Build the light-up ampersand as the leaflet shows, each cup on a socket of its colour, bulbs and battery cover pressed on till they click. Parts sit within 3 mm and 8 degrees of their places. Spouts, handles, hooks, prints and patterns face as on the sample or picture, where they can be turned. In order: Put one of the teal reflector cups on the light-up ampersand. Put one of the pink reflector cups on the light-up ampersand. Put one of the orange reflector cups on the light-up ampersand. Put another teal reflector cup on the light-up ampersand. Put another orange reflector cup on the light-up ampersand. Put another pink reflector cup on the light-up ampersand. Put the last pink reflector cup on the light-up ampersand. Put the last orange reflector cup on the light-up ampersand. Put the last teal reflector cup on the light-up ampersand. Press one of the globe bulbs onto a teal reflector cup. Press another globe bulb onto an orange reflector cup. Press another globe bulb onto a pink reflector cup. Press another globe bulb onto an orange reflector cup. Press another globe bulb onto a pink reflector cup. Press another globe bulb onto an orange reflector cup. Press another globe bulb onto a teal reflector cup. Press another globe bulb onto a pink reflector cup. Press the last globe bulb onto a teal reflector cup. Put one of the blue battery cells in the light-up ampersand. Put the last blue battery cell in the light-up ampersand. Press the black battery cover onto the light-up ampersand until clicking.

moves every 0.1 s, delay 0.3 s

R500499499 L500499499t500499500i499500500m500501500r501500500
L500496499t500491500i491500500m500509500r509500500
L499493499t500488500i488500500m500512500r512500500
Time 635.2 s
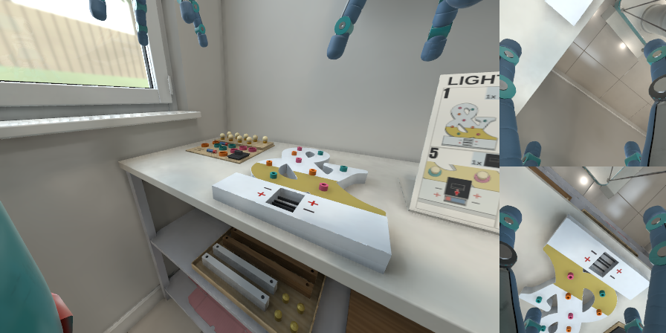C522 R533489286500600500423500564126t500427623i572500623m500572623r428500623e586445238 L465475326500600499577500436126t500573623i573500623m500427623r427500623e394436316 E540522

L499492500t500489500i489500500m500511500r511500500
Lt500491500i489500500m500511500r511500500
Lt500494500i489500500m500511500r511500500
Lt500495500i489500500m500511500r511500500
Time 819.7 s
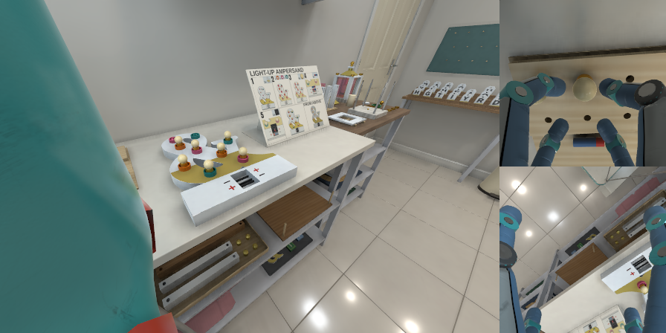C534 R544484279500600500437500577126t500427623i572500623m500572623r428500623e587454225 L337562355497600502519499598042t500528623i528500623m500472623r472500623e369495290 E552534

L500510500t500502501i502500501m500498501r498500501
L500505500i509500504
Lt500510504i512500504m500488505r489500505
Lt500505502
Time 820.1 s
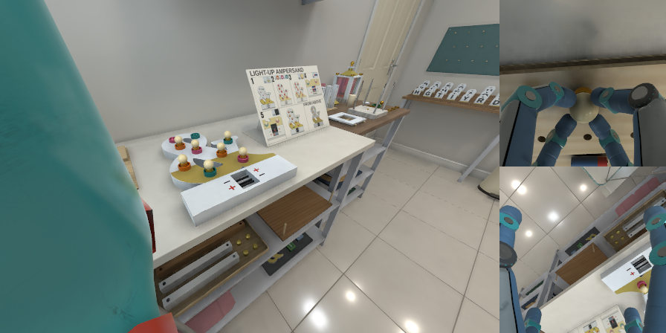C534 R544484279500600500437500577126t500427623i572500623m500572623r428500623e587454225 L337570355497600502519499598019t500517620i516500619m500485619r484500619e371499293 E552534

Lt500501500i502500500m500497501r498500501
hold
Lm500501500
Lt500491500i492500500m500509500r510500500
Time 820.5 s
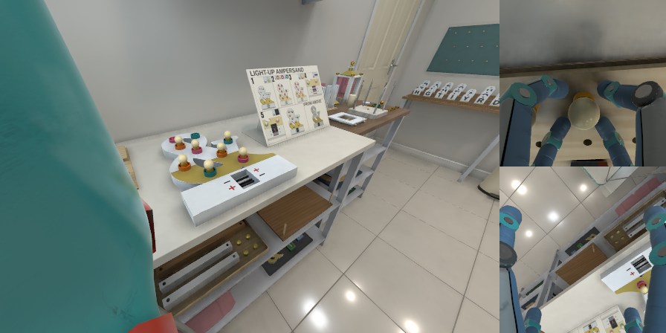C534 R544484279500600500437500577126t500427623i572500623m500572623r428500623e587454225 L337571355497600502519499598040t500527624i527500623m500474624r473500624e372499293 E552534

Lt500488500i488500500m500512500r512500500
Lt500494500i495500500m500505499r505500499
Lt500492497i487500495m500514494r514500494
Lt500483490i474500485m500527484r526500484
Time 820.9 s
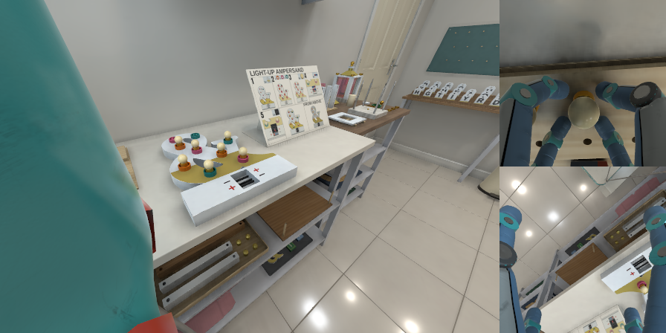C534 R544484279500600500437500577126t500427623i572500623m500572623r428500623e587454225 L337571355497600502519499598032t500522623i524500623m500477624r477500624e372499293 E552534

Lt500480488i472500482m500529482r529500482
L500495499i475500484m500525484
L500488499m500525484
L503479500e496494494
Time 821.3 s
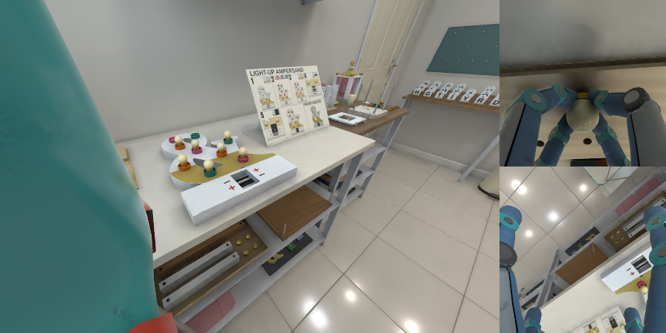C534 R544484279500600500437500577126t500427623i572500623m500572623r428500623e587454225 L337571355497600502519499598014t500514622i514500621m500486621r486500621e372499293 E552534

L509470503
L519469507
L533473514
L543481518499500499500
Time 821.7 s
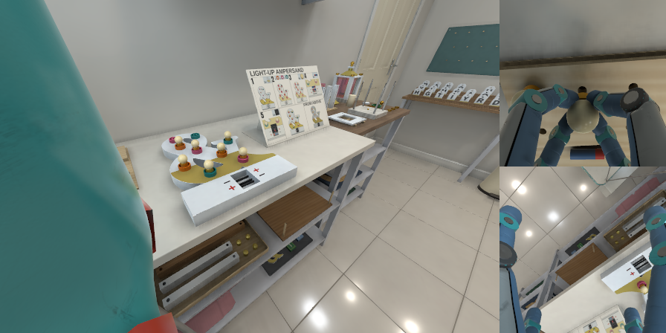C534 R544484279500600500437500577126t500427623i572500623m500572623r428500623e587454225 L338565355497600502519499598014t500514621i514500621m500487621r486500621e370498291 E552534

L546489519
L547495520e506505514
L547498520e508508517
L548499520500500499500e510508520
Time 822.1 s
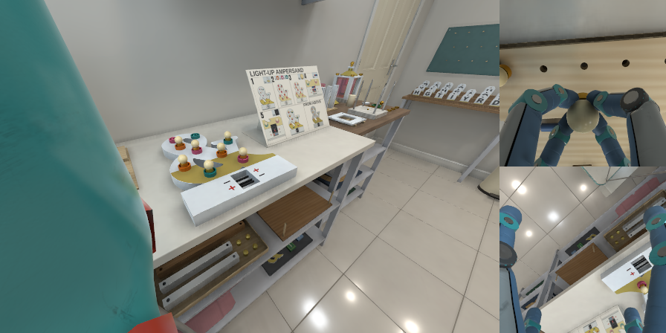C534 R544484279500600500437500577126t500427623i572500623m500572623r428500623e587454225 L352555362497600501519499598014t500514621i514500621m500487621r486500621e369493291 E552534

L548498521
L547498520
L548499520500500499500
L547499520
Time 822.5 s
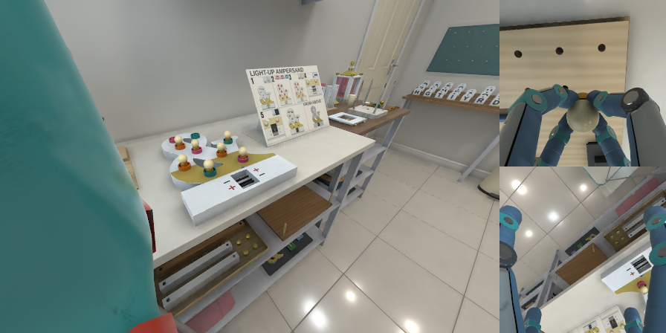C534 R544484279500600500437500577126t500427623i572500623m500572623r428500623e587454225 L373555371498600501519500598014t500514621i514500621m500487621r486500621e372496298 E552534

L547498521e520507528
L547498521500500499500e523508529
L548499521e525507530
L545500520
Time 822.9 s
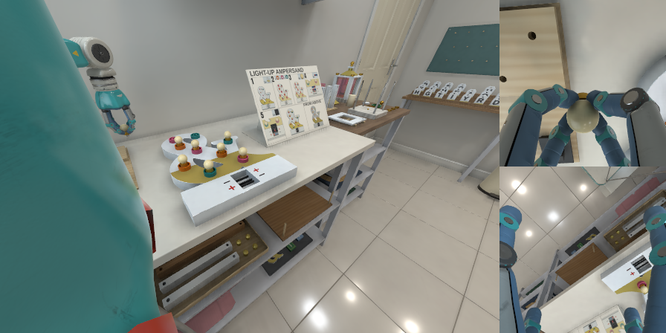C534 R544484279500600500437500577126t500427623i572500623m500572623r428500623e587454225 L394555381498600501519500598014t500514621i514500621m500487621r486500621e378497309 E552534

L540501517
L533502514500500499500
L523504510
L514504506
